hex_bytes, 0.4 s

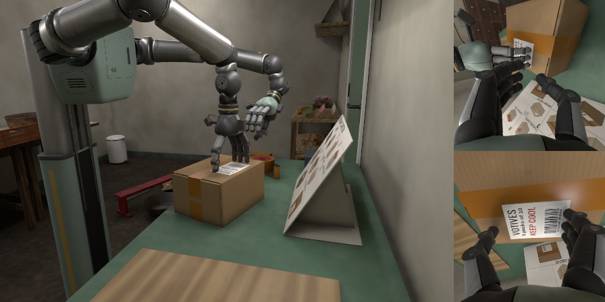R -2 268 865, -2 100 -3, 59 4 81, 110, tips 0 -65 145, 23 63 147, 0 63 147, -23 67 146. L 91 205 1000, -46 62 -64, 35 79 51, 22, tips 0 21 145, 23 -18 146, 0 -19 147, -23 -19 146. Base. Camera 427, -1 26 97, 100 3 0

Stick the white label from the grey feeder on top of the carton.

8097544AD7EE7FE7FF2078008008008008008008008008008008008008048007FA800800800D3A800800800800800800800800800800800800800800800
